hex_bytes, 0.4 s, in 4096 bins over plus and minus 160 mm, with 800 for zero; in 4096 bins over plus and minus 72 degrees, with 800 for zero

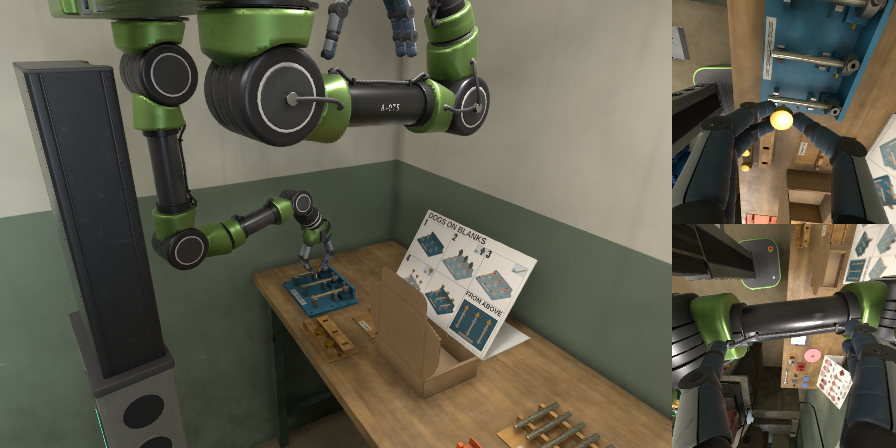R 49 11 684, 0 100 0, 80 0 60, 126, tips 0 -75 146, 12 74 147, -12 74 147. L -59 648 1191, -2 100 -2, 86 3 52, 17, tips 0 17 145, 12 -17 147, -12 -17 146. Base. Camera 1642, 0 39 92, 100 0 0

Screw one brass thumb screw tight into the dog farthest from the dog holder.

8047FB7FF800800800000800800800800800800800800800B75ACE7F28047FB71BFB7800800800800800800800800800800800800
